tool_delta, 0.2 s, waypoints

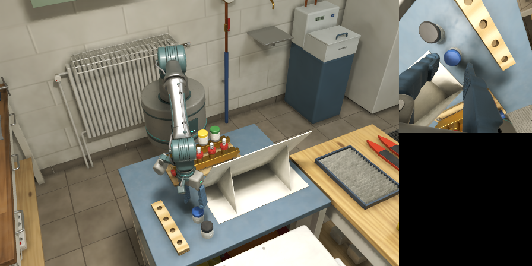R -90 1014 877, 0 100 2, -88 -1 47, 53. Base. Camera 1973, -3 63 78, 100 5 0

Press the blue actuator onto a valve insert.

R502490513501502491500 B500500500
